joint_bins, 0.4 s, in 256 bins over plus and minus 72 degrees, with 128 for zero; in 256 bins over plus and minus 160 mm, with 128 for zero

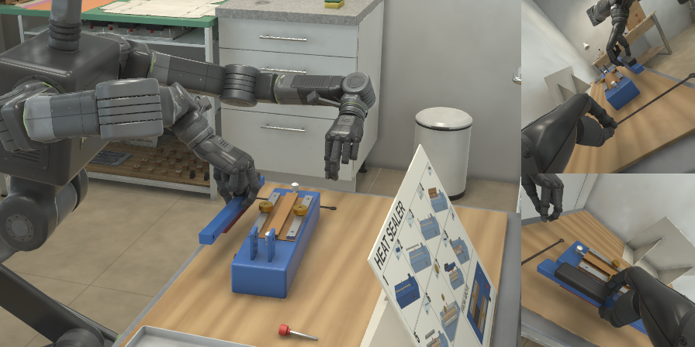R joints 120 34 -110 135 56 -87 113, 436 -104 98, 8 -1 -100, 99 -15 8, 19, tips 15 29 124, 24 63 126, 6 63 125, -10 41 57, -21 41 52. L joints 81 26 -57 49 120 -87 -82, 603 119 69, -6 -37 -93, 15 91 -38, 0, tips 13 -42 124, 23 -47 125, 6 -53 125, -10 -42 60, -22 -41 54. Torso joints 174. Base. Camera 736 -1506 753, -16 91 -39, 98 17 -1

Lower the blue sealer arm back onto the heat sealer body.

134 131 131 123 135 132 117 11 128 128 128 128 128 128 128 128 128 127 129 127 128 129 127 128 128 128 128 128 128 128 0 128 128 128 128 128 128 128 128 128 128 128 128 128 128 128 129 128 128 128
